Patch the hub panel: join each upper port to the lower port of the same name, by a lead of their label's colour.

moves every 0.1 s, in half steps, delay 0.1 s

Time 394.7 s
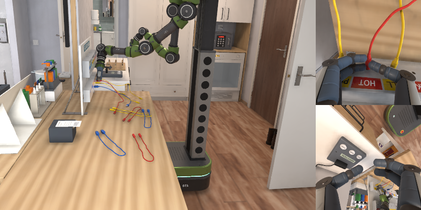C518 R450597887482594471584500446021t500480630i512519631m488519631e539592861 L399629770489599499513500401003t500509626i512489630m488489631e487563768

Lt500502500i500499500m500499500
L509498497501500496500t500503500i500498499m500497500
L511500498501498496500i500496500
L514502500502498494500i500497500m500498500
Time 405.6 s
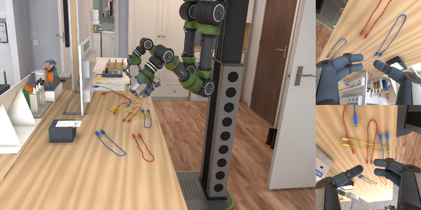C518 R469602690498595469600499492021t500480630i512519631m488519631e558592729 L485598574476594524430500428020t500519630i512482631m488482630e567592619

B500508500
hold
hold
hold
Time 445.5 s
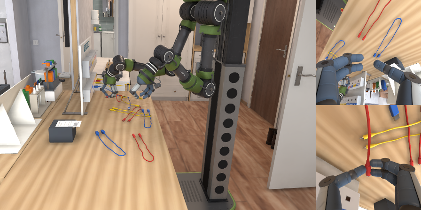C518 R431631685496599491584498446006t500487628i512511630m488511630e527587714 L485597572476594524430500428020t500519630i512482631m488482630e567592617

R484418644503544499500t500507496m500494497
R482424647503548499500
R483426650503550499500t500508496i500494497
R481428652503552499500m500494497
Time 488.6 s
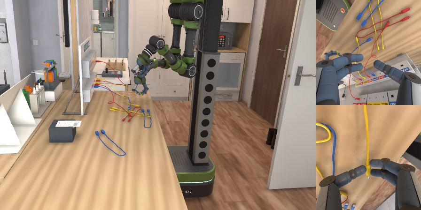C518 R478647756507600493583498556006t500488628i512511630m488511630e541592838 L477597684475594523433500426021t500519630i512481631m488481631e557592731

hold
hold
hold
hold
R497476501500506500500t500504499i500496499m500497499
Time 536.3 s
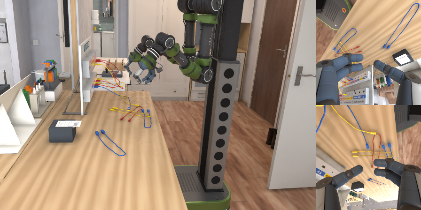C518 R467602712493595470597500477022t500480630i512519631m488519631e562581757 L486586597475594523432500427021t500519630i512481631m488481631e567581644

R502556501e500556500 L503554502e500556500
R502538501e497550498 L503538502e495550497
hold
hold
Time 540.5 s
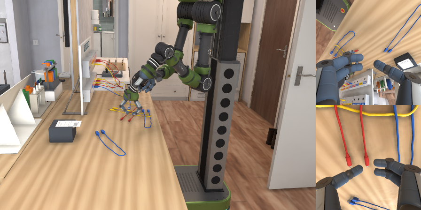C518 R469646644500600490597498478022t500480630i512519631m488519631e532583719 L487597597475594523432500427021t500519630i512481631m488481631e567592644

R499546502500496500500
R501536503500498500500
R502526501
R502516501
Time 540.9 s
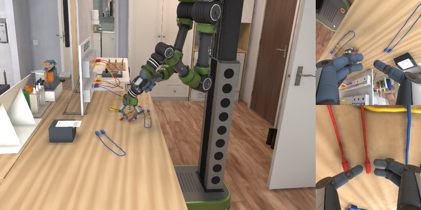C518 R469654644501600490598497480022t500480630i512519631m488519631e531582718 L486597597475594523432500427021t500519630i512481631m488481631e567592644

R502510501
hold
hold
hold
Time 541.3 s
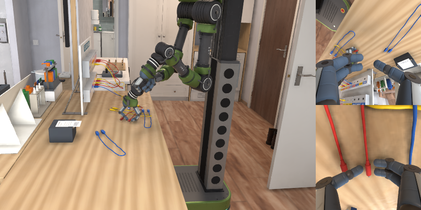C518 R468655644500599490598498479020t500481629i512519631m488519631e531582718 L487597597475594523432500427021t500519630i512481631m488481631e567592644

R503506502t500503501i500496500m500496500
Rt500504501i500495500m500495500
Ri500495500m500495500
Rt500504501i500495500m500495500
Rt500503501i500495500m500495500
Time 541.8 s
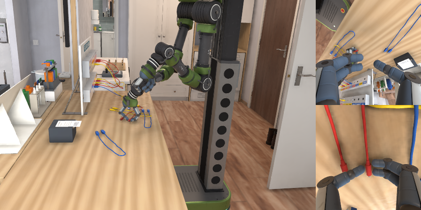C518 R468655644500599490598498479013t500485628i512515630m488514631e531582718 L487597597475594523432500427021t500519630i512481631m488481631e567592644

Rt500503501i500495500m500495500
Rt500499501i500500499m500499500
Rt500501499i500499499m500499498
Rt500503498i500498498m500498498
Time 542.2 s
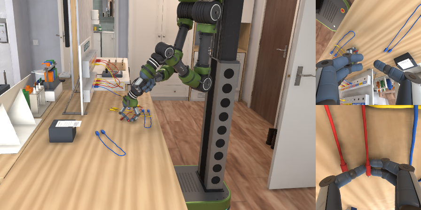C518 R468655644500599490598497480007t500487629i512511631m488511631e531582718 L487597597475594523432500427021t500519630i512481631m488481631e567592644

Rt500504498m500497498
Ri500497499
R505494503
R505486503
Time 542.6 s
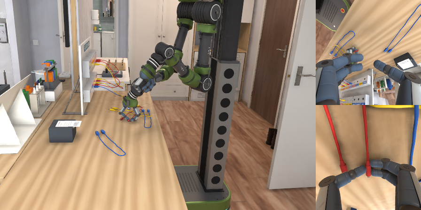C518 R468656644501599490598497480007t500487627i512511630m488511630e531582718 L487597597475594523432500427021t500519630i512481631m488481631e567592644

R503476502
R501466503t500503499
R501464503t500502500i500498499m500498499
R501462503
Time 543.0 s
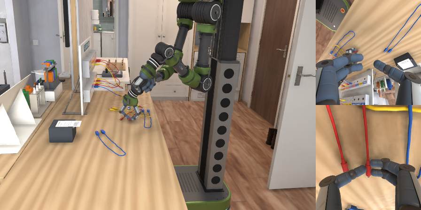C518 R469653644501599490598497480007t500487628i512511630m488511630e531583718 L487597597475594523432500427021t500519630i512481631m488481631e567592644

R502466501
R502468501
R502476501
R501482503
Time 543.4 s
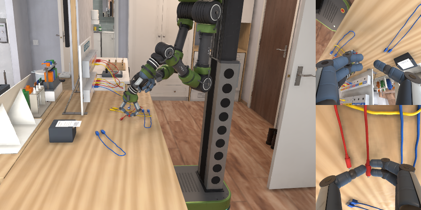C518 R468648644501599490598497480007t500487629i512511630m488511630e532583719 L487597597475594523432500427021t500519630i512481631m488481631e567592644

hold
hold
hold
hold
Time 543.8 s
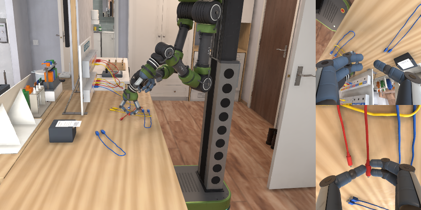C518 R468646644501599490598497480007t500487629i512511630m488511630e532583719 L487597597475594523432500427021t500519630i512481631m488481631e567592644

R492482519500504500500t500505497i500496499m500496499
R480464537500508500500t500506496i500496498
R465446560502518501500
R455432575502528501500i500495498m500495498
R446426592503540499500t500505498
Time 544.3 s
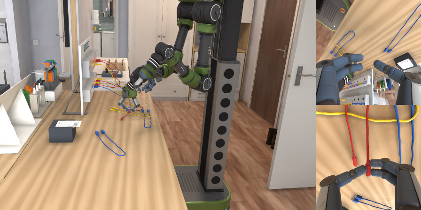C518 R466641649500600490597497476006t500488628i512511630m488511631e532584721 L487597597475594523432500427021t500519630i512481631m488481631e567592644

R441426603503548499500
R438432610506556499500t500506497i500494497m500495497
R435440615506560499500t500507496m500494497
R433450621506564499500t500508495
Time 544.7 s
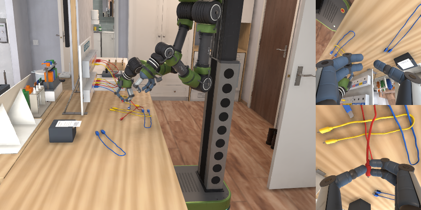C518 R456630664498600491588497453005t500488628i512511630m488510631e529584725 L487597597475594523432500427021t500519630i512481631m488481631e567592644

R431460625506566499500i500493496m500493496
R430472626506568499500t500508496
R427482627504568498500
R424490625504566498500
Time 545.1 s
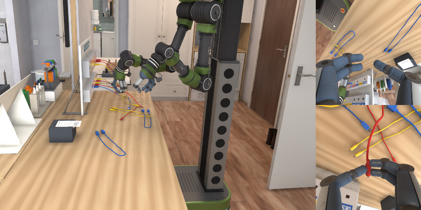C518 R445623683497600495566498425005t500489628i512511630m488510630e524583728 L487597597475594523432500427021t500519630i512481631m488481631e567592644

R420496624504562498500
R412504617504556498500
R407512607504550498500
R406518587504540498500
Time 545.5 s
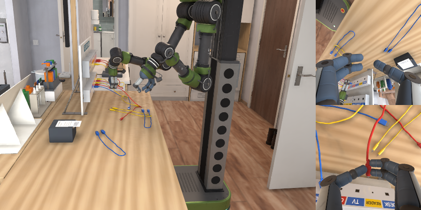C518 R432623702497600498537499407004t500489628i512511630m488510630e514580730 L487597597475594523432500427021t500519630i512481631m488481631e567592644

R411522565503528499500
R427522541502516501500
R445518521
R465512510
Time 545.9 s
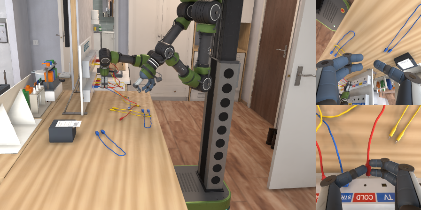C518 R418626714498600499519500402004t500489628i512511630m488510630e502573731 L486597597475594523432500427021t500519630i512481631m488481631e567592644

R478508504
hold
hold
hold
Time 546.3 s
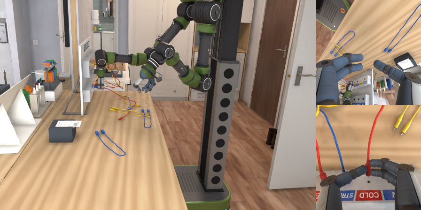C518 R413628715498600500518500402004t500489628i512511630m488510630e497570730 L487597597475594523432500427021t500519630i512481631m488481631e567592644

hold
hold
R496500502499500502500t500509495i500491495m500492496
R488500499t500513492i500488493m500489494
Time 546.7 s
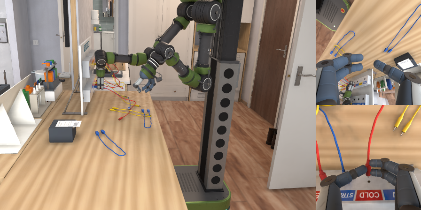C518 R412628715497600500518500402004t500489628i512511630m488510630e497570730 L487597597475594523432500427021t500519630i512481631m488481631e567592644

R484500499498498503500t500513491
R482498498497498505500m500488494
R484500499i500487493
R488502499
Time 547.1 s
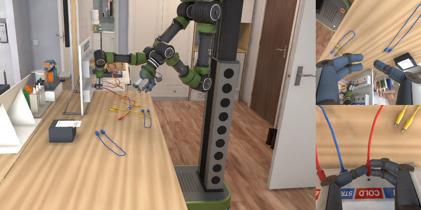C518 R410628715496600499518499402003t500490627i512511630m488510630e496569730 L486597597475594523432500427021t500519630i512481631m488481631e567592644

R492504502
R494506501
R496504499
R497502501
